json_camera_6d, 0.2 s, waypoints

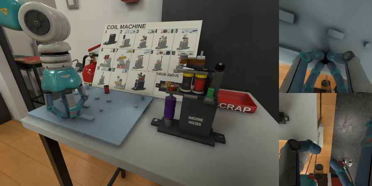R 355 -84 90, 0 91 41, 42 37 -83, 27, tips 0 -20 111, 94 0 110, 0 20 111, -94 0 110. L -188 55 345, 0 92 40, 75 -27 60, 11, tips 0 12 122, 12 0 122, 0 -12 122, -12 0 122. Base. Head 22 24. Camera 212, 0 -91 -41
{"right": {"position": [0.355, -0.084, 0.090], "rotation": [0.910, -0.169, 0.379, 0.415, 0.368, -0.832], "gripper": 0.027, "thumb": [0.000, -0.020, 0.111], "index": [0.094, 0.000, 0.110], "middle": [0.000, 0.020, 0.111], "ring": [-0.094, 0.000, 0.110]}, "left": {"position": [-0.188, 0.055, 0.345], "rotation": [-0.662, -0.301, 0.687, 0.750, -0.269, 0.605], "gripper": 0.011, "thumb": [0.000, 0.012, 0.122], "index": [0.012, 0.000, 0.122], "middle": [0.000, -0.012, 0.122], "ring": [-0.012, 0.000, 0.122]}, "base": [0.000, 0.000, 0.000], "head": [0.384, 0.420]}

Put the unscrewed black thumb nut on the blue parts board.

{"right": {"position": [0.355, -0.084, 0.090], "rotation": [0.910, -0.169, 0.380, 0.415, 0.368, -0.832], "gripper": 0.027, "thumb": [0.000, -0.020, 0.111], "index": [0.097, 0.000, 0.107], "middle": [0.000, 0.019, 0.111], "ring": [-0.096, 0.000, 0.108]}, "left": {"position": [-0.188, 0.055, 0.346], "rotation": [-0.662, -0.300, 0.687, 0.749, -0.269, 0.605], "gripper": 0.000, "thumb": [0.000, 0.010, 0.120], "index": [0.008, 0.001, 0.120], "middle": [0.000, -0.008, 0.120], "ring": [-0.008, 0.001, 0.121]}, "base": [0.000, 0.000, 0.000], "head": [0.384, 0.420]}
